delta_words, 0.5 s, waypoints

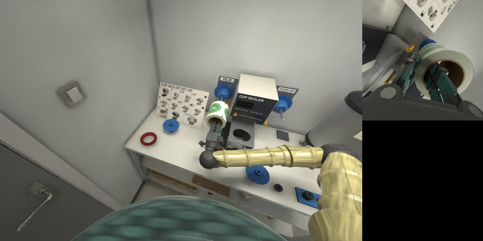R 211 583 525, 36 0 93, -32 -94 12, 26. Base. Camera 844, 0 72 70, 100 0 0

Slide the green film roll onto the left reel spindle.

R right 44 up 1 away 122 tipaway 1 cw 1 close 26 B500500500
